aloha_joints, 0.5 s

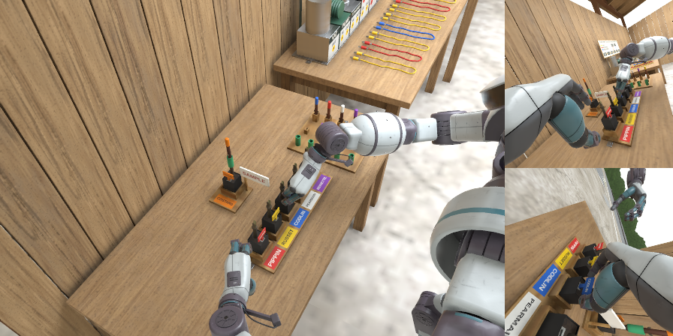R joints 46 37 -46 115 57 -58 -54, 618 -25 112, 49 7 -87, -9 100 3, 28, tips 22 24 153, 22 90 155, 9 55 79. L joints 6 84 -15 116 160 -24 -86, 540 319 215, 22 -52 -83, -59 60 -54, 68, tips 21 -14 153, 30 -102 155, 6 -102 155. Torso joints 520. Base. Camera 150 735 1242, 42 -52 -74, -82 -57 -7
[0.106, 1.473, -0.260, 2.024, 2.794, -0.428, -1.497, 0.57, 0.021, -0.014, 0.153, 0.030, -0.102, 0.155, 0.006, -0.102, 0.155, 0.809, 0.654, -0.800, 1.998, 0.993, -1.014, -0.938, 0.24, 0.022, 0.024, 0.153, 0.022, 0.090, 0.155, 0.009, 0.055, 0.079, 0.520, 0.000, 0.000, 0.000]

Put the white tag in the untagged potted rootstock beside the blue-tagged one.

[0.105, 1.473, -0.260, 2.024, 2.794, -0.428, -1.497, 0.58, 0.021, -0.014, 0.153, 0.030, -0.102, 0.155, 0.006, -0.103, 0.154, 0.821, 0.658, -0.795, 2.013, 0.999, -1.030, -0.924, 0.42, 0.022, 0.010, 0.153, 0.021, 0.105, 0.155, 0.009, 0.055, 0.091, 0.520, 0.000, 0.000, 0.000]
